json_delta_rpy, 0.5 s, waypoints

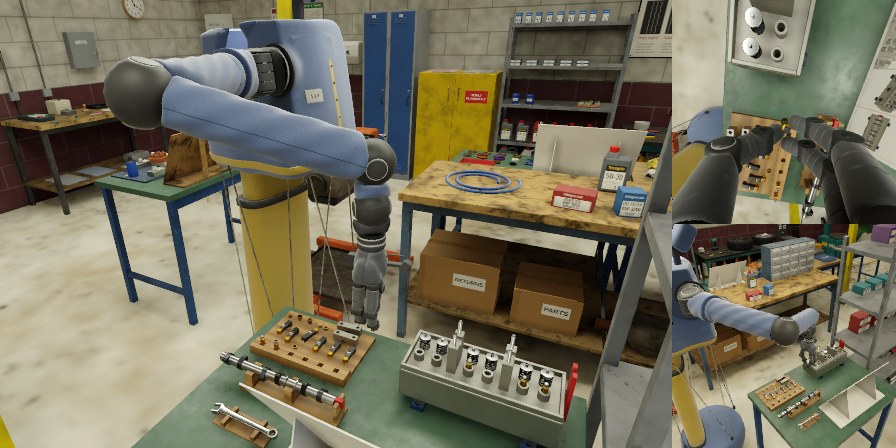R 662 -444 181, 0 1 -100, 32 -95 -1, 0, tips 0 -11 176, 15 14 179, -15 7 176. Camera 1124 -1098 763, -59 70 -41, 77 64 -2

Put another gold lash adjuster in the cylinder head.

{"arm": {"position": {"x": 184.9, "y": 63.8, "z": 50.7}, "rotation": {"roll": -0.2, "pitch": -0.2, "yaw": 1.0}, "thumb": {"thumb_x": 0.0, "thumb_y": 5.8, "thumb_z": -2.3}, "index": {"index_x": 0.0, "index_y": -7.5, "index_z": -2.9}, "middle": {"middle_x": 0.0, "middle_y": 0.1, "middle_z": 0.0}}}
